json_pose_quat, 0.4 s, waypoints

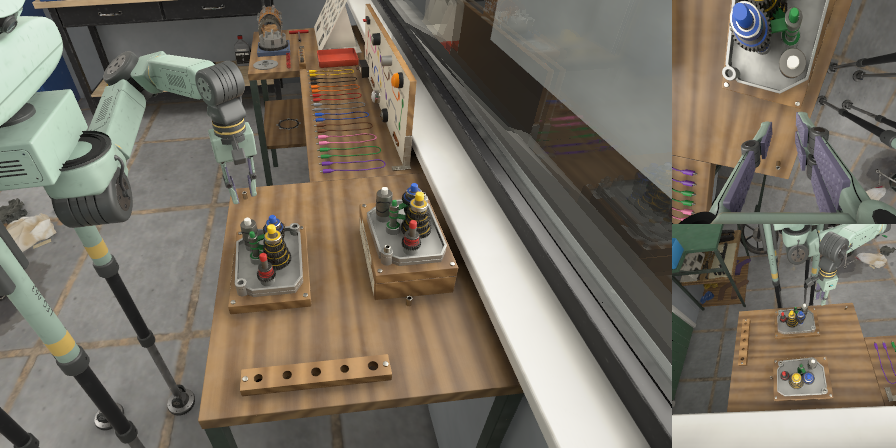R 495 83 136, 0 -1 -100, -98 -21 0, 30. Base. Camera 602 -745 708, 9 76 -65, 99 -15 -3
{"arm": {"position": [0.495, 0.083, 0.136], "rotation": [0.001, 0.776, -0.630, 0.003], "gripper": 0.030}, "base": [0.000, 0.000, 0.000]}

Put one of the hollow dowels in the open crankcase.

{"arm": {"position": [0.481, 0.223, 0.063], "rotation": [-0.001, 0.776, -0.630, 0.000], "gripper": 0.023}}
